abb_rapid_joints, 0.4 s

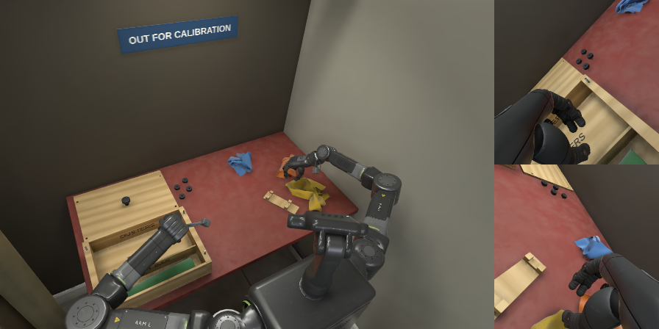R joints 93 62 -106 69 127 -45 -49, 564 -409 953, 6 5 -100, 77 63 7, 28, tips 15 25 125, 23 69 126, 6 67 126, -10 40 66, -21 39 60. L joints 88 59 -85 123 60 -70 56, 455 193 1015, 0 0 -100, -98 22 0, 22, tips 15 -28 124, 24 -66 125, 7 -66 125, -10 -41 66, -21 -40 59. Torso joints 325. Base. Camera -194 369 2026, 60 -40 -69, -49 -87 9
T_ROB_R: MoveAbsJ [93.2,62.4,-105.8,68.9,126.8,-45.5,-49.4], vmax, fine, tool0;
T_ROB_R: g_MoveTo 28.3;
T_ROB_R: Set_thumb [15.0,24.8,125.0];
T_ROB_R: Set_index [23.5,69.1,125.6];
T_ROB_R: Set_middle [6.0,67.2,125.7];
T_ROB_R: Set_ring [-9.9,40.0,66.0];
T_ROB_R: Set_little [-21.3,39.0,59.9];
T_ROB_L: MoveAbsJ [88.2,58.8,-85.3,122.5,59.8,-70.1,55.7], vmax, fine, tool0;
T_ROB_L: g_MoveTo 22.4;
T_ROB_L: Set_thumb [14.9,-28.2,124.5];
T_ROB_L: Set_index [23.9,-65.6,125.5];
T_ROB_L: Set_middle [6.7,-65.7,125.3];
T_ROB_L: Set_ring [-9.9,-40.7,65.7];
T_ROB_L: Set_little [-21.1,-39.5,59.2];
Set_torso [324.5];
Set_base [0.0,0.0,0.0];

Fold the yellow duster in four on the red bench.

T_ROB_R: MoveAbsJ [90.2,58.4,-103.1,58.9,130.5,-52.3,-59.0], vmax, fine, tool0;
T_ROB_R: g_MoveTo 21.6;
T_ROB_R: Set_thumb [15.0,28.9,124.0];
T_ROB_R: Set_index [23.5,65.4,125.6];
T_ROB_R: Set_middle [6.0,65.6,125.6];
T_ROB_R: Set_ring [-9.9,40.1,65.9];
T_ROB_R: Set_little [-21.2,39.2,60.5];
T_ROB_L: MoveAbsJ [88.4,53.1,-85.2,121.7,59.1,-72.1,58.0], vmax, fine, tool0;
T_ROB_L: g_MoveTo 22.1;
T_ROB_L: Set_index [23.9,-65.5,125.5];
T_ROB_L: Set_middle [6.7,-65.8,124.8];
T_ROB_L: Set_ring [-9.9,-40.9,64.9];
T_ROB_L: Set_little [-21.8,-39.5,58.6];
